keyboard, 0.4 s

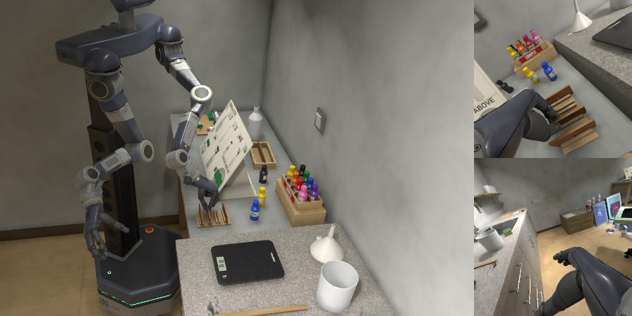R -327 927 927, 72 64 -25, -33 0 -94, 96, tips 15 -12 123, 21 106 124, 4 106 125, -13 107 122, -28 104 102. L -52 1018 1228, 3 99 -14, -98 0 -21, 0, tips 15 -37 125, 24 -51 126, 7 -53 125, -10 -40 63, -21 -39 57. Base. Camera 1067, 3 54 84, 100 -6 0

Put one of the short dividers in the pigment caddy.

L> r9 x1 ring 0 0 -3 little 0 0 -2
